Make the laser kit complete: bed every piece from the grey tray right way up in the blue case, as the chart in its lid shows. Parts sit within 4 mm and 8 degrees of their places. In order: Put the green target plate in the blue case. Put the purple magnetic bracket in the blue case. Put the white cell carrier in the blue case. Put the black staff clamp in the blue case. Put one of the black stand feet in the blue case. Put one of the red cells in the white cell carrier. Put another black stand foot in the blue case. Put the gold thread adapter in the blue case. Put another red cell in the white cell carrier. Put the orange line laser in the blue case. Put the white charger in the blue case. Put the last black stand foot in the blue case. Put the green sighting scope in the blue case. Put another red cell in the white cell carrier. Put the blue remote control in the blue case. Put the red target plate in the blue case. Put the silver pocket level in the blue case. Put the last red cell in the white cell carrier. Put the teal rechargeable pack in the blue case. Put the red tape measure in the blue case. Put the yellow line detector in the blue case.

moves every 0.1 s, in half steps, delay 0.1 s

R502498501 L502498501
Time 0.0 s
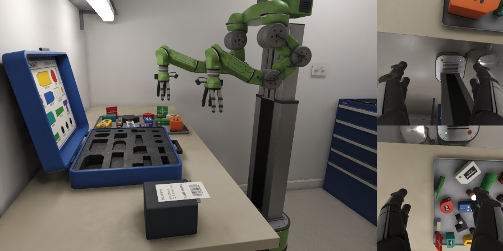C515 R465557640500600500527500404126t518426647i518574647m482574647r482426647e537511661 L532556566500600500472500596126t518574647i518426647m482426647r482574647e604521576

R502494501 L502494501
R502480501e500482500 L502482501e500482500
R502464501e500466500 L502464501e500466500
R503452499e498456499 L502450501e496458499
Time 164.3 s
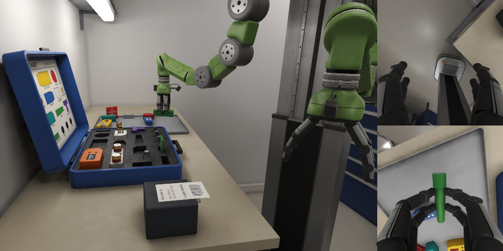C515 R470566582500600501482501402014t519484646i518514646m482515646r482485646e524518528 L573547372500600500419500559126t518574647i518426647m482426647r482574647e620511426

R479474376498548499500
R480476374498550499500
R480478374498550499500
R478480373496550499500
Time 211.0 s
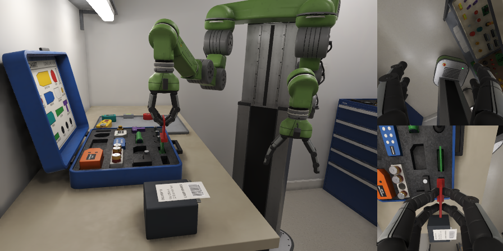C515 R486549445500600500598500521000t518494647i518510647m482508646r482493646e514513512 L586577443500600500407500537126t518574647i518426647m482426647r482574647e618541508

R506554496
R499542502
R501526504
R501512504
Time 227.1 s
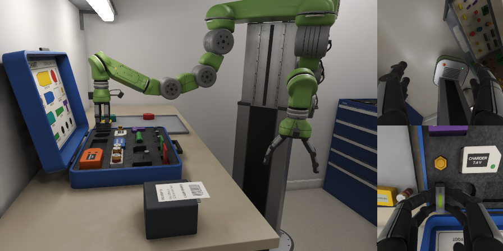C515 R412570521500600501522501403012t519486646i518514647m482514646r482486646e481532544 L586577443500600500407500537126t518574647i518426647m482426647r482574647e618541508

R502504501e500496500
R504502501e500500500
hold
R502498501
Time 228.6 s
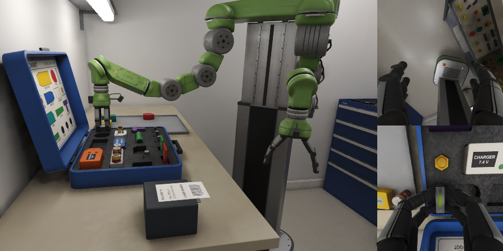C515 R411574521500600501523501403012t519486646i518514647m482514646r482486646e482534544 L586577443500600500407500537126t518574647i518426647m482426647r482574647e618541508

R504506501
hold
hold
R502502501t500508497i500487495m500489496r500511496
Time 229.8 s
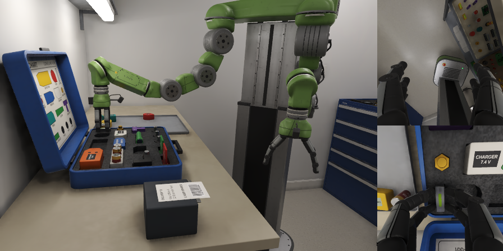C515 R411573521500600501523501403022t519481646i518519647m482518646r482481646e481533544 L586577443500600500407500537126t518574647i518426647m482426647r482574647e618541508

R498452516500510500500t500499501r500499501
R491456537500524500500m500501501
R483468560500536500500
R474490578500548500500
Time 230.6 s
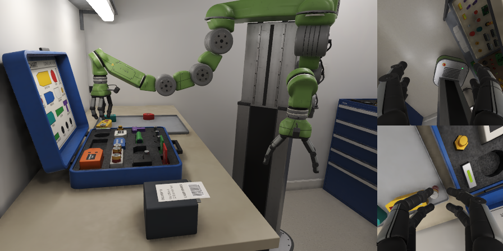C515 R404567543500600500475500403025t519480647i518521647m482520647r482479647e475531554 L586577443500600500407500537126t518574647i518426647m482426647r482574647e618541508

R500516511501508503500
R501508503501502503500
hold
hold
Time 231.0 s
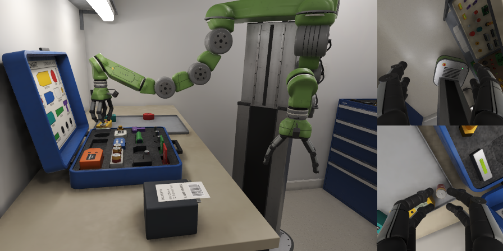C515 R403571545500600501469500405025t519480647i518521647m482520647r482480647e475532554 L586577443500600500407500537126t518574647i518426647m482426647r482574647e618541508

hold
R504502499t500503499i500497499m500497499r500503499
R505508498t500507498i500491497m500491497r500509497
R503520497t500502499i500497499m500497499r500502499
R501526498t500499501i500500501m500501501r500499501
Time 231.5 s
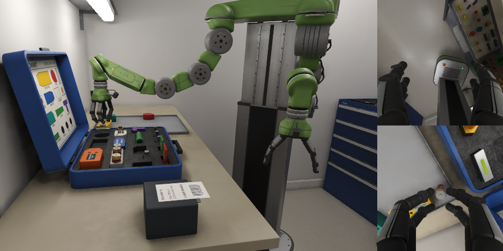C515 R403573545500600501469501405016t519484646i518516645m482515645r482484645e476534554 L586577443500600500407500537126t518574647i518426647m482426647r482574647e618541508

R503524499t500497501
R504516501i500502501
R504508501
hold
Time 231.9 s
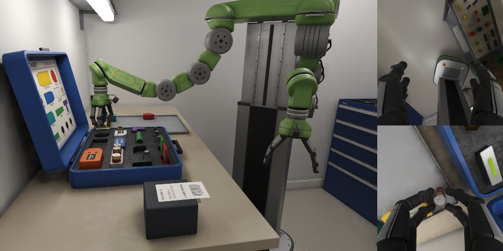C515 R403578545500600501469501405020t519482647i518518647m482518647r482482647e477536554 L586577443500600500407500537126t518574647i518426647m482426647r482574647e618541508

hold
Rt500503500i500497500m500497500r500503500
Rt500505500i500495500m500494500r500505500
hold
Rt500505500i500495500m500494500r500505500
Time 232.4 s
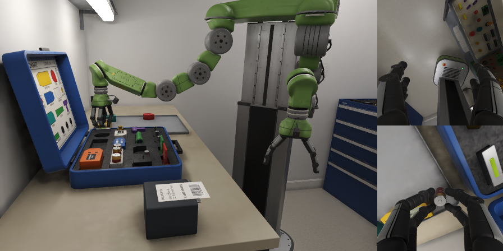C515 R403578545500600501469501405014t519485647i518515647m482515647r482484647e477536554 L586577443500600500407500537126t518574647i518426647m482426647r482574647e618541508

Rt500505500i500495500m500494500r500505500
Rt500505500i500495500m500494500r500505500
Rt500505500i500495500m500494500r500505500
Rt500505500i500495500m500495500r500505500
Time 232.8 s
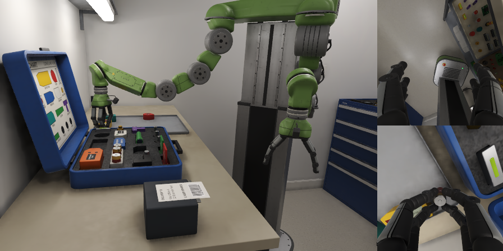C515 R403578545500600501469501405003t519491647i518510647m482508647r482490647e477536554 L586577443500600500407500537126t518574647i518426647m482426647r482574647e618541508

Rt500505500i500495500r500505500
Rt500503499i500495498m500494498r500505498
R502496501t500507496i500489495m500488494r500511495
R502488501t500511495i500484493m500484492r500516493
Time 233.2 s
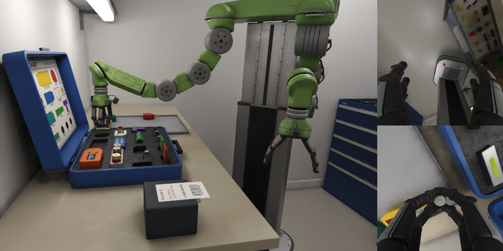C515 R403578545500600501469501405000t519494647i518507647m482506648r482493647e477536554 L586577443500600500407500537126t518574647i518426647m482426647r482574647e618541508

R502474501i500485493r500515493
R502452501
R505434498
R510424484500498500500
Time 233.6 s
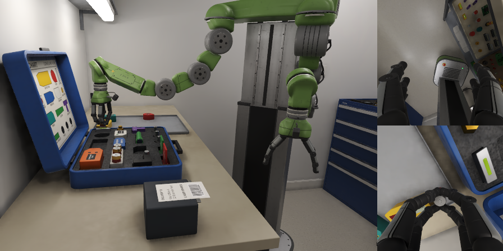C515 R403571545500600501469500405000t519495647i518506647m482505647r482494647e475531554 L586577443500600500407500537126t518574647i518426647m482426647r482574647e618541508

R518424468501494498500
R527434442501490498500
R539450416500488500500
R548466396500486500500
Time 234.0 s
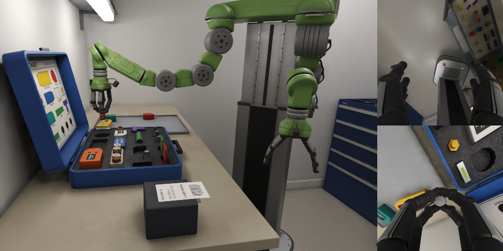C515 R407556535500600501474501403000t519495647i518506647m482505647r482494647e478521548 L586577443500600500407500537126t518574647i518426647m482426647r482574647e618541508

R553476383501482498500
R554484379499482497500
R554490379498482499500
R556492380498482499500
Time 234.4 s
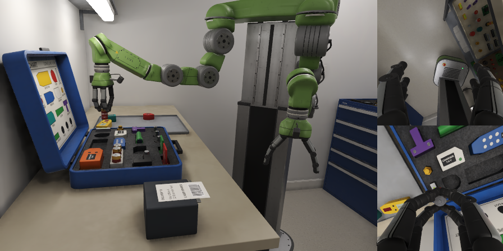C515 R418552509500600501487501401000t519495647i518506647m482505647r482494647e484517537 L586577443500600500407500537126t518574647i518426647m482426647r482574647e618541508

R556490380498482499500
R556490380500482500500
R554490379500482500500
R554492379498482499500
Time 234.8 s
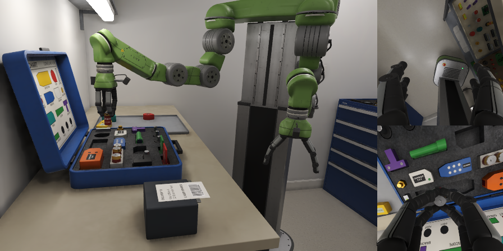C515 R430550482500600502501502400000t519495647i518506647m482505647r482494647e487515523 L586577443500600500407500537126t518574647i518426647m482426647r482574647e618541508

R554494379497482501500
R553496381497482501500
R552498385497484501500
R547508400497486501500
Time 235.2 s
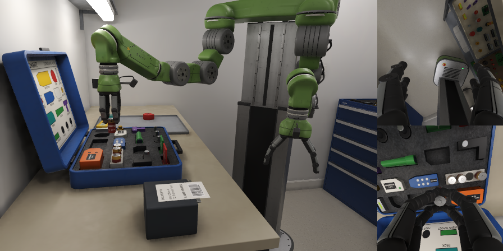C515 R441550455500600502514502401000t519495647i518506647m482505647r482494647e490512507 L586577443500600500407500537126t518574647i518426647m482426647r482574647e619541508

R537520420497488501500
R525530447496492501500
R514534473496496501500
R503530492
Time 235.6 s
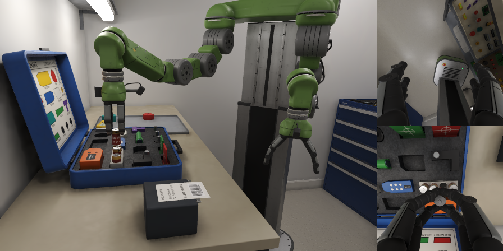C515 R448555439500600501522501402000t519495647i518506647m482505647r482494647e492512500 L586577443500600500407500537126t518574647i518426647m482426647r482574647e619541508

R499522502
R501512504
hold
Re501460503
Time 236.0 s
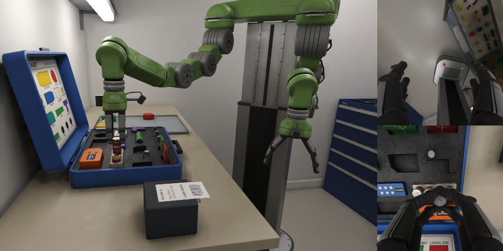C515 R448560439500600501522501403000t519495647i518506647m482505647r482494647e492514500 L586577443500600500407500537126t518574647i518426647m482426647r482574647e619541508

Re501460503
Re501458503
R501498503
hold
R501504503
R499510502
R499510502
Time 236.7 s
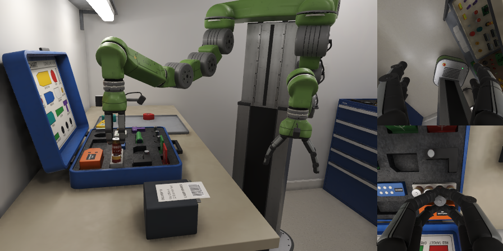C515 R448561439500600500522500403000t519495647i518506647m482505647r482494647e492515500 L586577443500600500407500537126t518574647i518426647m482426647r482574647e619541508

R501508503
hold
hold
R501498503
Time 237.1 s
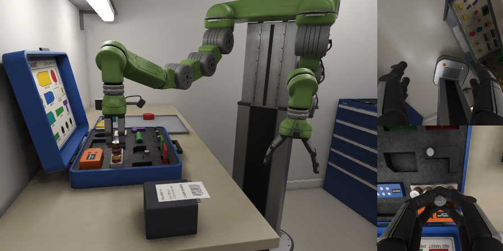C515 R448562439500600500522500403000t519495647i518506647m482505647r482494647e492515500 L586577443500600500407500537126t518574647i518426647m482426647r482574647e619541508

hold
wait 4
R501498504
hold
hold
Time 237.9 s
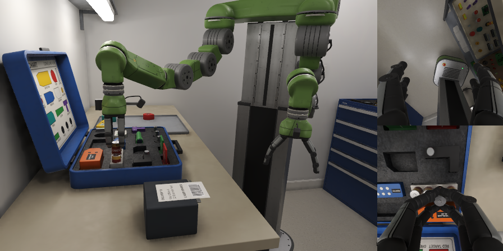C515 R448563439500600500522500402000t519495647i518506647m482505647r482494647e492515501 L586577443500600500407500537126t518574647i518426647m482426647r482574647e619541508

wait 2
R502500505
R502504505
R501506504
R501508503
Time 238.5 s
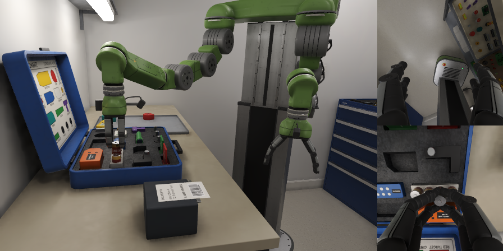C515 R448564439500600500522500403000t519495647i518506647m482505647r482494647e492516501 L586577443500600500407500537126t518574647i518426647m482426647r482574647e619541508

R501510503
R501510503
R501508503
R501508503
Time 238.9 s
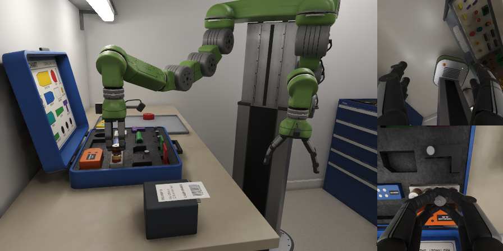C515 R448566439500600500522500403000t519495647i518506647m482505647r482494647e492517501 L586577443500600500407500537126t518574647i518426647m482426647r482574647e619541508

R501508503
R501508503
R503508503
R503510503
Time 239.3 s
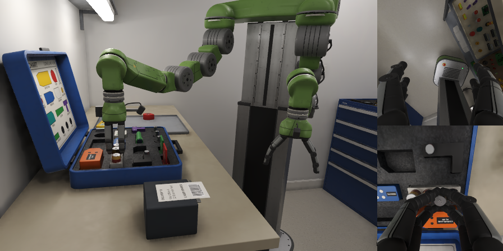C515 R448568439500600500522500402000t519495647i518506647m482505647r482494647e492518501 L586577443500600500407500537126t518574647i518426647m482426647r482574647e619541508

R501510503
R501506503
hold
hold
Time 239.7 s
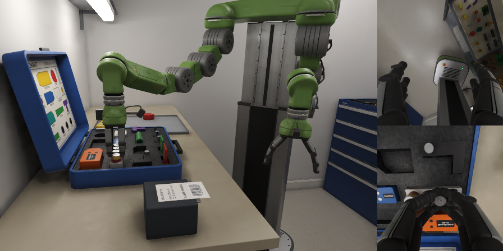C515 R448570439499600500522500403000t519495647i518506647m482505647r482494647e493519501 L586577443500600500407500537126t518574647i518426647m482426647r482574647e619541508

R501504503t499507496i500488494m500488494r500512494
Rt499499498i500498497m500498497r500502497
Rt499490499i500508499m500509499r500491499
R501498503t500487500i500512500m500513500r500488500
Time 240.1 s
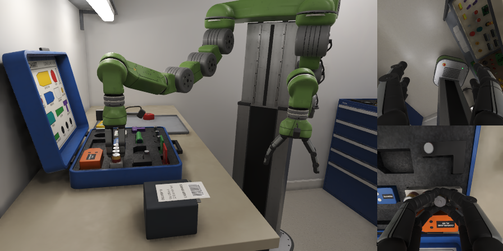C515 R448571439499600500522500402000t518492646i518507645m482507646r482493645e493519501 L586577443500600500407500537126t518574647i518426647m482426647r482574647e619541508

R501494503t500489501i500512501r500488501
R501490503i500511502m500508501
R501484503i500508501
R501476503t500498501i500506501m500503500r500497501
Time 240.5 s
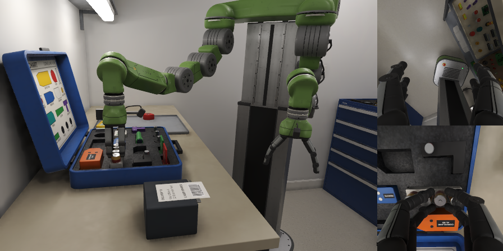C515 R448569439500600500522500403022t519482646i518519647m482518647r482482646e492518501 L586577443500600500407500537126t518574647i518426647m482426647r482574647e619541508

R498462512t500499500i500501500m500501500r500499501
R494454528i500498500
R485456552t500501500i500497500r500501500
R477464577501498498500
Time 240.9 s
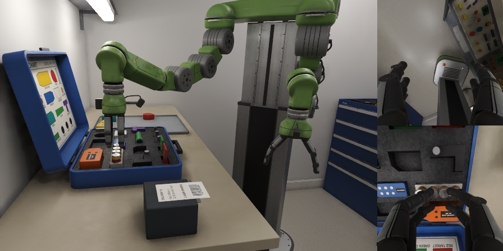C515 R446560445499600500522500402023t519481646i518520647m482519647r482481647e492519504 L586577443500600500407500537126t518574647i518426647m482426647r482574647e619541508

R468478601
R462494618503498499500
R459502626
R458502627503498499500
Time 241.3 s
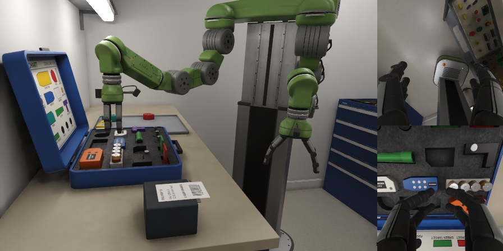C515 R438558469499600499524500403021t519482647i518519647m482519647r482481647e490523519 L586577443500600500407500537126t518574647i518426647m482426647r482574647e619541508

R458504627503496499500
R458506627
R458506627503498499500
R458506627502498501500
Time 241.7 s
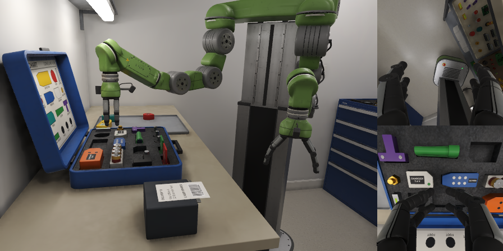C515 R428559496500600499526500403021t519482647i518519647m482519647r482481647e490525534 L586577443500600500407500537126t518574647i518426647m482426647r482574647e618541508

R458506627502498501500
R460506628503496499500
R460506628
R459506626502498501500
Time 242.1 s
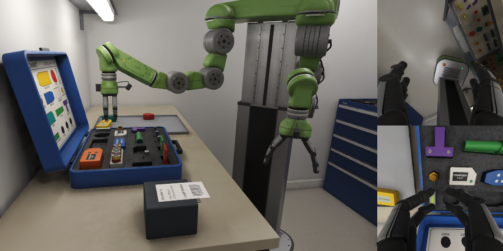C515 R419561524500600500528500404021t519482647i518519647m482519647r482481647e488525546 L586577443500600500407500537126t518574647i518426647m482426647r482574647e618541508

R459506626
R461508626502498501500
R462510624
R460512624502498501500
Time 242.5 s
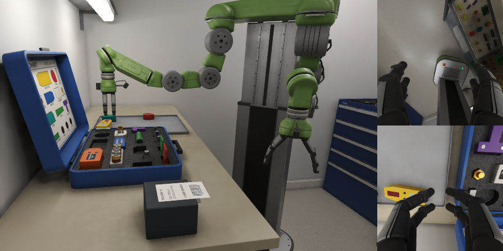C515 R409563552501600500529500404021t519482647i518519647m482519647r482481647e482525558 L586577443500600500407500537126t518574647i518426647m482426647r482574647e618541508

R460512624501498503500
R460512624501498503500
R461512626501498503500
R462512624501498503500
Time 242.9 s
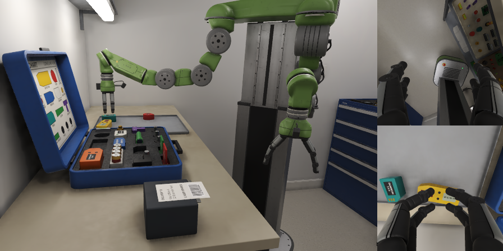C515 R400566579501600500531499405021t519482647i518519647m482519647r482481647e474522570 L586577443500600500407500537126t518574647i518426647m482426647r482574647e618541508

R462514618501498503500
R466516607501498503500
R473520586
R480522561
